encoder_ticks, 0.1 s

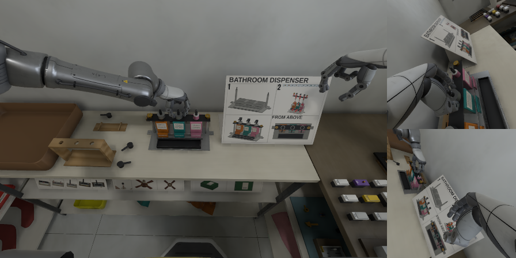R joints 102 104 -102 123 105 -42 0, 549 -415 327, 0 0 -100, 82 57 0, 36, tips 14 24 134, 26 77 136, 7 77 135, -11 43 71. L joints 84 52 -101 108 74 -25 16, 639 74 130, 0 0 -100, -43 90 0, 28, tips 15 -28 134, 25 -73 136, 5 -71 135, -11 -47 60. Torso joints 784. Base. Head 1 51. Camera 133 0 653, 63 1 -78, 2 -100 0
3203,3235,884,3448,3238,1569,2042,36,14,24,134,26,77,136,7,77,135,-11,43,71,2999,2643,904,3272,2895,1764,2232,28,15,-28,134,25,-73,136,5,-71,135,-11,-47,60,784,0,0,2048,2060,2625

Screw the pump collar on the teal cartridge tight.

3203,3233,884,3447,3238,1570,2042,37,14,25,134,26,77,136,7,76,135,-11,43,71,3001,2641,904,3271,2903,1761,2227,27,15,-30,134,26,-73,136,5,-71,134,-11,-46,60,784,0,0,2048,2060,2625
